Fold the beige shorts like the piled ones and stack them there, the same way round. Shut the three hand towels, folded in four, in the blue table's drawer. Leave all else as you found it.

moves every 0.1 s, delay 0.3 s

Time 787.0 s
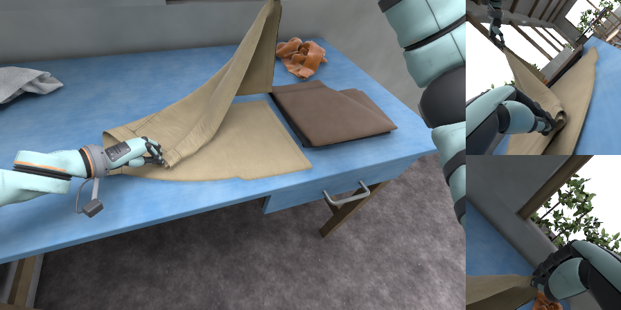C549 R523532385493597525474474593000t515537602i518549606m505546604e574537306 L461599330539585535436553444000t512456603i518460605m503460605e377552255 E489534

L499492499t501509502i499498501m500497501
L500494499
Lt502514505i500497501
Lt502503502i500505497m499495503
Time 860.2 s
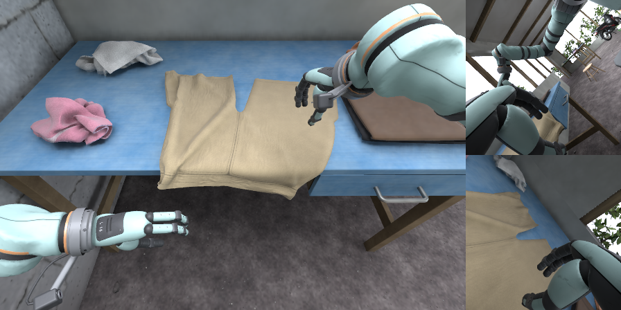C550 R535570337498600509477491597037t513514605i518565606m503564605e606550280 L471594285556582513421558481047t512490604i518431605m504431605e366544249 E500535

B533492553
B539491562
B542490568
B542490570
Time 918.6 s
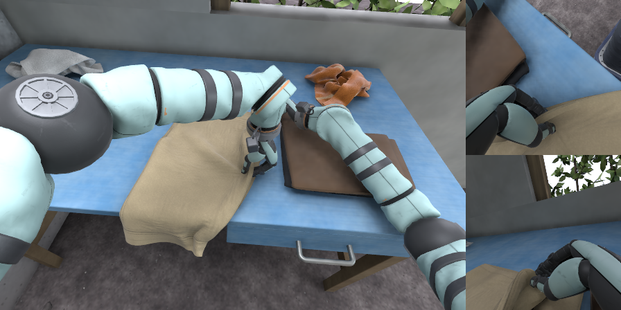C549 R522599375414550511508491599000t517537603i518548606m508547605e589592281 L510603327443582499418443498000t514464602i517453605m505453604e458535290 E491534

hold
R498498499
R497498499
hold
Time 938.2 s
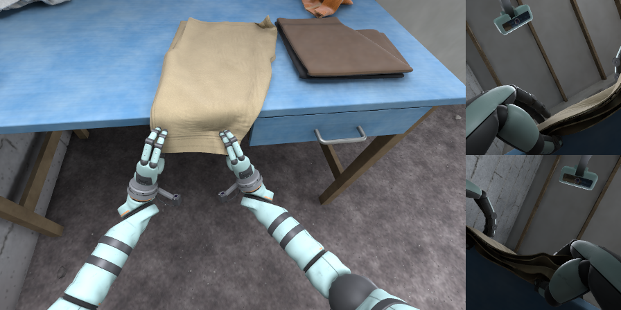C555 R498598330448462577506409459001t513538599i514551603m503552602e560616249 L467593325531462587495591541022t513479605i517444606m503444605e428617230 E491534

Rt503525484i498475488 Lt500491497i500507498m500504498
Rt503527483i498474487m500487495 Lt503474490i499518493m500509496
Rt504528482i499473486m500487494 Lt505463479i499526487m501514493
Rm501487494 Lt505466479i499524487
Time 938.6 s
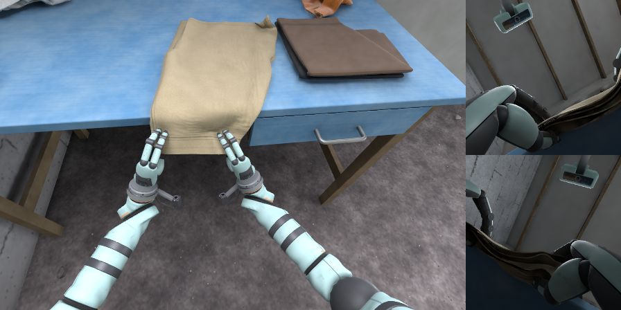C555 R498598330448463577505409460000t515537600i517550605m504550604e560616249 L467593325531463587495591541012t513474604i517449605m503449605e428617229 E491534

Rm501487494 Lt505467479i500524486m500512494
Rt504529481i499473485 Li499525486
Rm500486493 Lt505466478m500512494
Rt504530481 Li499526486m502513494
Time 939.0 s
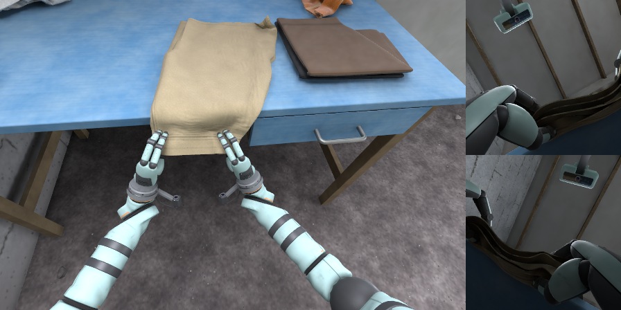C555 R498598330448463577505409460000t515537601i517550605m504549604e560616249 L467593325531463587495591541002t514467603i517453604m505452604e428617229 E491534

Ri499472485 Li498527485
Lt505465478
Rt504530480 Lt505464477i498527484m503513493
Ri499471484m503487494 Li498528484
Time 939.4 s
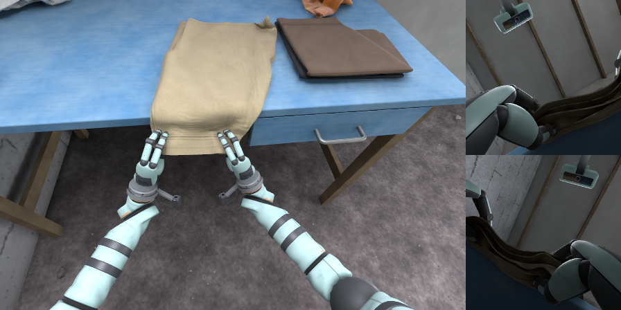C555 R498598330448463577505409460000t515538601i517550605m501548604e560616249 L467593325531463587495591541001t514467603i517453605m501454604e428617229 E491534

Le503500501
Rt504531480 Le512502498
Ri499471484 Le520503496
Rt504531479m503487493 Le522503497
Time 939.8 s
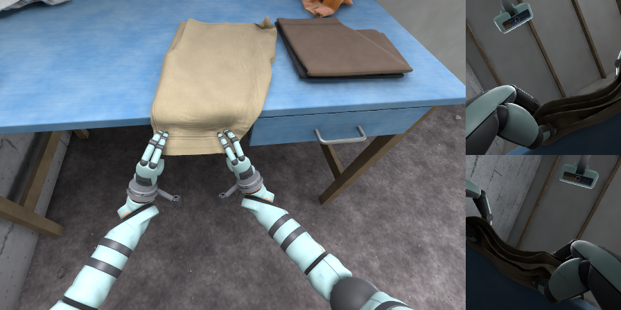C555 R498598330448463577505409460000t515537601i517550605m501547604e560616249 L467593325531463587495591541001t515467603i518453605m507454604e428617229 E491534

Rt504531479i499470484e493501498
Re485502493
Re481502491
R500497497499500500500t504532478i499470483m504487493e484503489 L500497498498500500500e504501498
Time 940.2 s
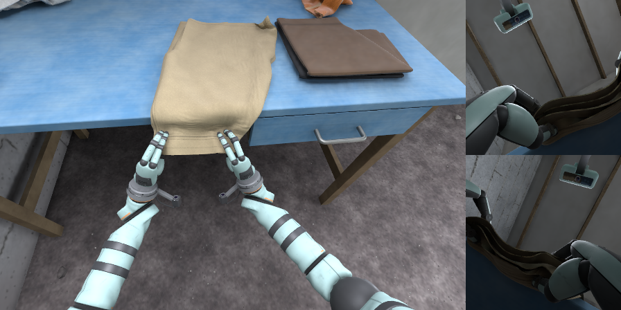C555 R498598330448463577505409460000t514538602i517550606m500547605e559616248 L467593325531463587495591541001t515468603i518454605m507455604e436618227 E491534

R501495495496500500500e491505484 L501496497495500500500e507503491
R502491491492500499500e498506478 L501494494492500499500e507504485
R502486488489500498500e503506472 L501491491489500498500
R503483486487500498500 L501488490487500498500t504463476
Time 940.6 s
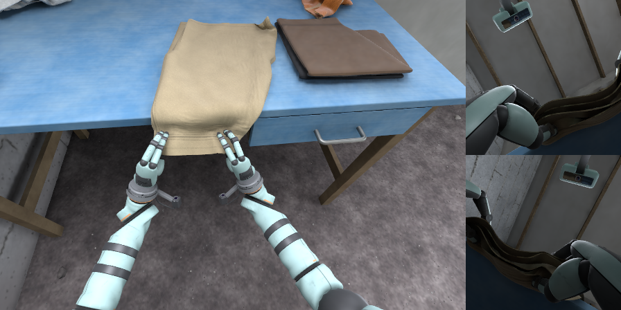C555 R498598329448465578505408462000t514537602i517550606m501547605e553618242 L467593325531466589495593537001t515468603i518454605m507455604e437619225 E491534

R502482487486500498500m503488493 L501487491486500498500
R502482488486500499500i498470483 L501487492486500498500
R502482490486500499500 L500486492486500498500
R501481492487500498500 L500485493487500498500
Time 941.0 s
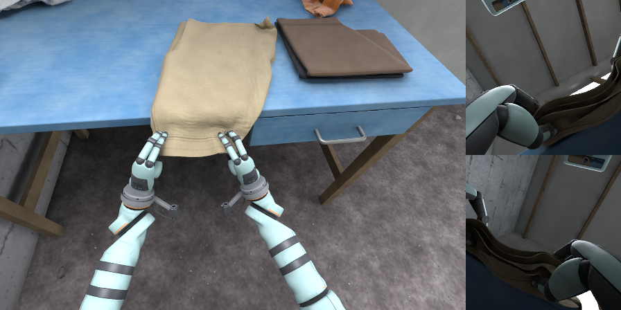C555 R499592324447483583502402481000t515537602i517550606m502545604e555621228 L467589321531483594498598519001t515468603i518454605m507455604e439621214 E491534

R501480494487500498500t503533478 L501484494487500498500
R501480495486500498500 L500483495486500498500
R501479496486500498500 L500482494486500498500
R501478497486500498500 L500480494486500498500
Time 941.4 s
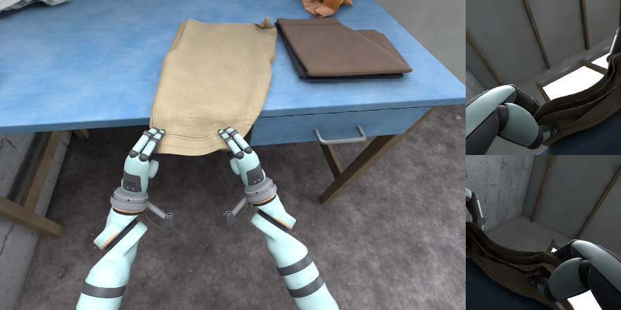C555 R499585321447502585500400502000t516537602i519549606m506545605e557621221 L467584319530502595500600497001t515468603i518454605m507455604e437621208 E491534

R501477497486500498500 L500478495486500498500
R501477497486500498500 L500477496486500498500
R501476498486500498500 L500477497486500498500
R500475498486500497500 L500476497486500498500e493497526
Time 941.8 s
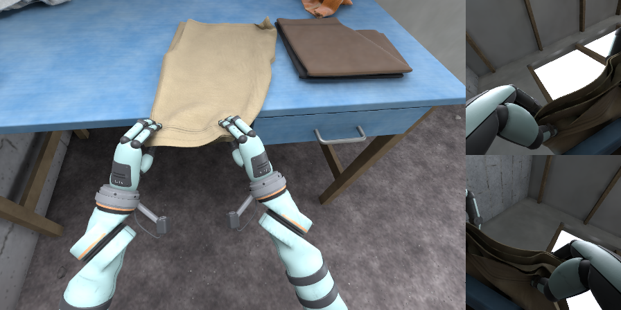C555 R499576320447522582498403524000t516537602i519549606m506545605e559621222 L467576317531522592504597476001t515468603i518454605m507455604e434621208 E491534

R500475499486500497500e492497532 L500475498486500498500e491495533
R500474500487500498500e492494539 L500474499486500499500e492493540
R500473502487501498500e488491543 L500474501487500499500e495490545
R500473503487501498500e484487546 L499473502488499499500e497486548
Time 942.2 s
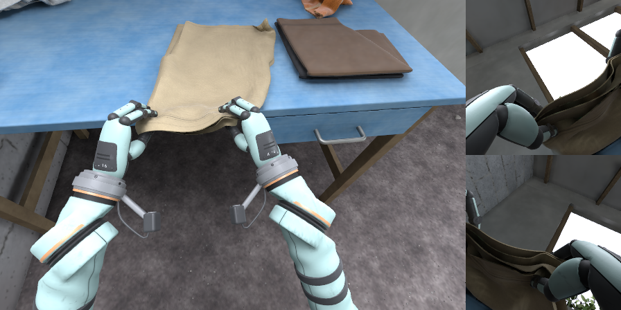C555 R499567319447541575495411545000t516536603i519549606m506545605e556620233 L468567316533540585506589455001t515468604i518455605m507455604e430619220 E491534

R500472503488500498500e481482547 L499472502488499499500e500481551
R500471503488500498500e477478547 L499471501487500499500e504477552
R501471502488500498500e474473545 L500471501487500499500e507473550
R501471501489500497500e475470540 L500471500489500499500e508470546
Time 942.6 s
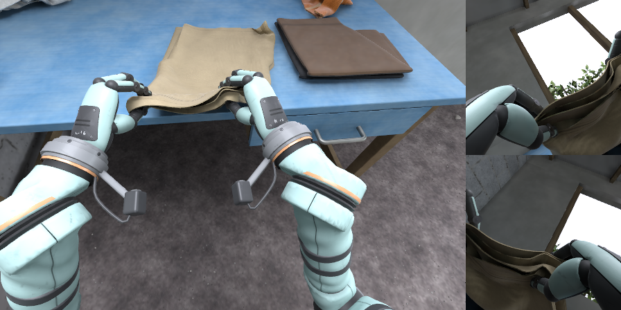C555 R499556320448555566493421561000t516536603i519549606m507545605e550614253 L467556317533555576508579439001t514468604i518455605m507455604e429613240 E491534

R501471500490501497500e476468536 L499471499490499499500e507469541
R501471499491501498500e476467532 L499472499491499499500e507467538
R501471499491500499500e477467528 L500472500491500499500e507466535
R500475499492500498500t504534477e480469522 L500474500492500500500m497513494e506469528
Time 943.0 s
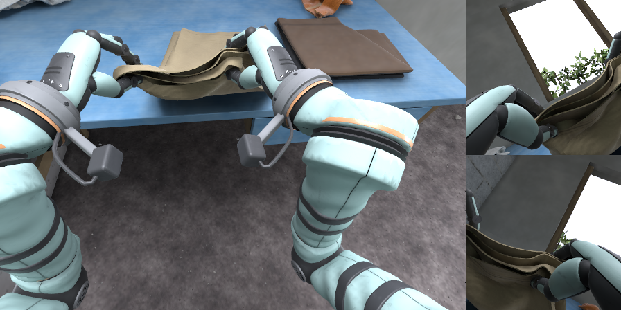C555 R499544321450567555491433573000t515536603i519549606m507545605e539602270 L467544317535567566509567427001t514469604i518455605m507455604e433601260 E491534

R500481498495501498500e487477514 L500480499495500500500e502476518
R501488498497501499500e493487508 L500488498497500500500e499487510
L500494498t505461475i498527484m500513493
L500497498
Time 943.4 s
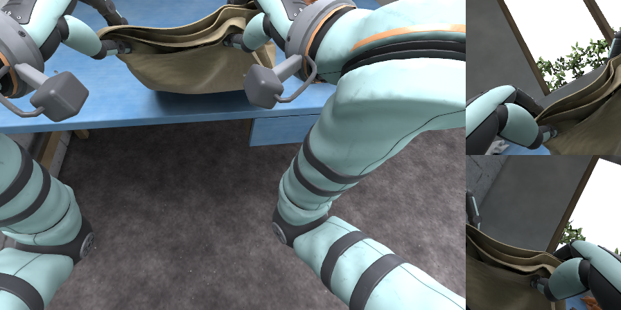C555 R499535321451573548490441580000t515536603i519548606m507545605e531591279 L467535317536573558510559420001t514469604i518455605m505455604e436589271 E491534

hold
Lm501513492
Lt506460474
hold
R501497498 Lm502513493
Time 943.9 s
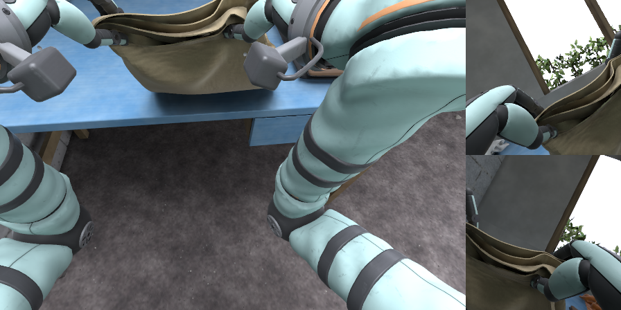C556 R499533320451574547490442581000t515536603i519548606m507545605e529587281 L467533317536574557510558419001t514469604i518456605m504455605e437586274 E491534

Li498527483
hold
hold
hold
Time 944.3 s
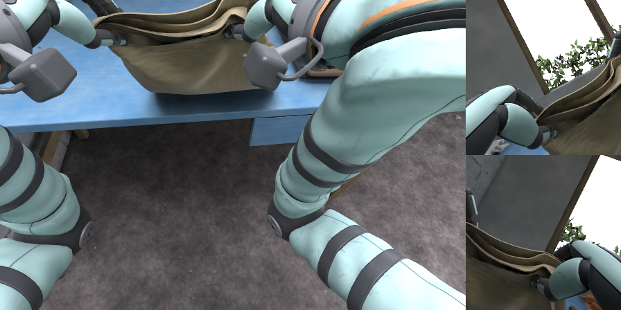C556 R500533320451574547490442581000t515536603i519548606m507545605e528587281 L467534317536574557510558419001t514469604i518455605m503456604e437586274 E491534

B494500500
B480500500
B466500501
B458500501
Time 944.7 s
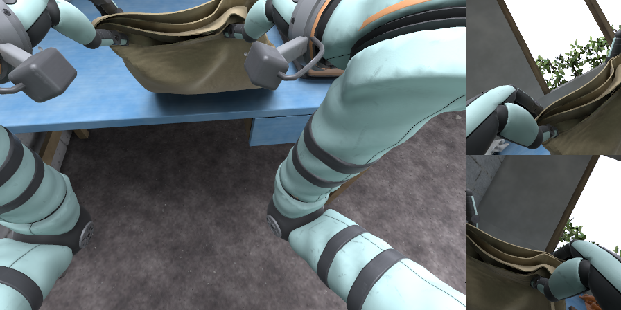C556 R500533320451574546490443581000t515536603i519548606m507545605e529587280 L467534317536574557510557419001t514469604i518455605m505456605e437585273 E491534

B459500501
B468500501
B484500500
hold
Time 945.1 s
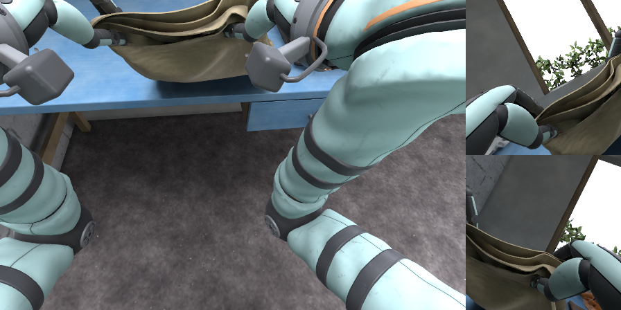C555 R500532320451573547490442581000t515536603i519548606m507545605e528587282 L467533316536573558510558419001t514469604i518455605m505456605e437586275 E491534

hold
hold
hold
hold
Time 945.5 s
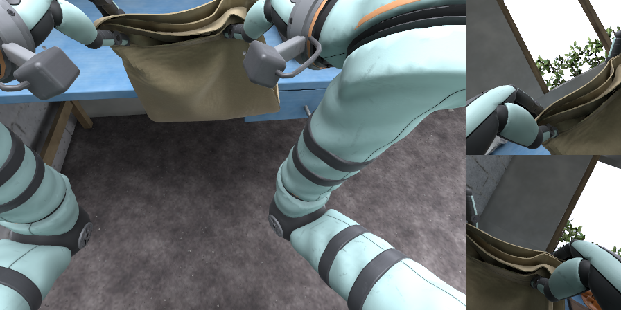C556 R500534321452574546490443582000t515536603i519548606m507545605e529587280 L467534317536574556510557418001t514469604i518455605m505456605e436586273 E491534

hold
hold
hold
hold
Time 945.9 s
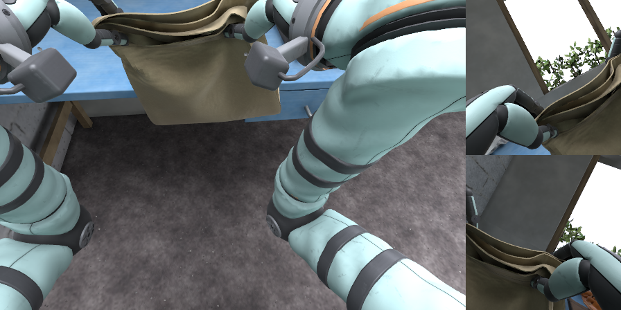C555 R500533320451574547490442581000t515536603i519548606m507545605e528587281 L467533317536574557510558419001t514469604i518455605m505456605e437586274 E491534

hold
hold
hold
hold
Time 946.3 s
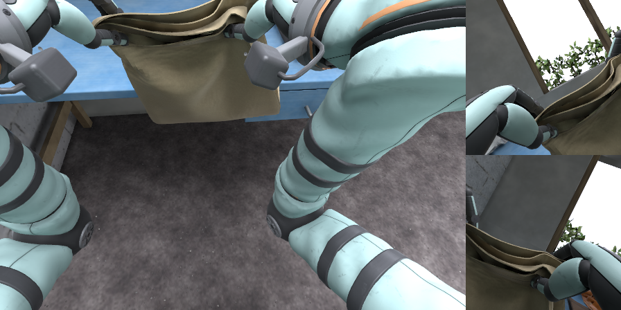C555 R500533320451574547490442581000t515536603i519548606m507545605e528587281 L467534317536574557510558419001t514469604i518455605m505456605e437586274 E491534

hold
hold
hold
R500496503e510499506 L500495503e492497501
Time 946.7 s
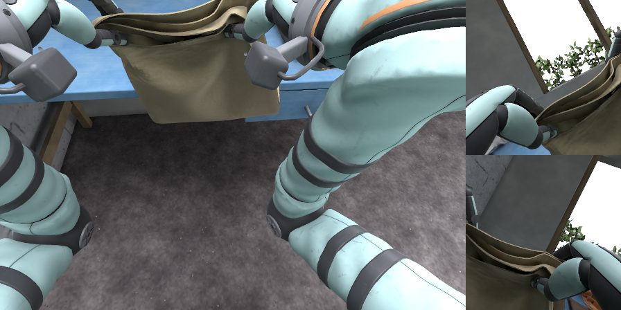C556 R500533320451574547490442581000t515536603i519548606m507545605e528587281 L467534317536574557510558419001t514469604i518455605m505456605e437586274 E491534

R499493508e516495511 L499492508e486493503
R498489514501500500500e522491516 L499489513e487491505
R498486517e526487519 L499486516501500500500e491489506
R498485518501500500500e527484519 L498484517e494488507
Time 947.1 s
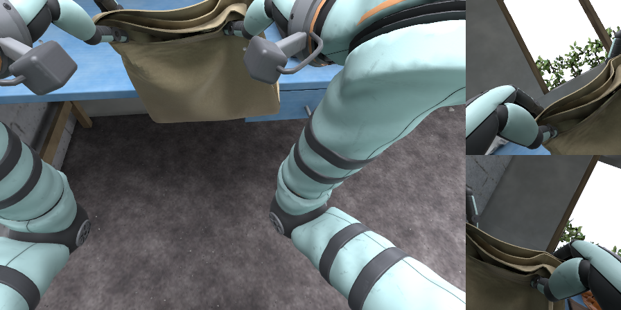C555 R499532323451574547490442581000t515536603i519548606m507545605e531586283 L467532319536574557510558419001t514469604i518455605m505456605e434584275 E491534

R498484518e526484517 L498483517502500500500
R498483517502500501500e518485513 L498483517502500500500
R498483516503500501500e511487509 L498483516503500500500
R498483516503500500500 L497483515503500500500
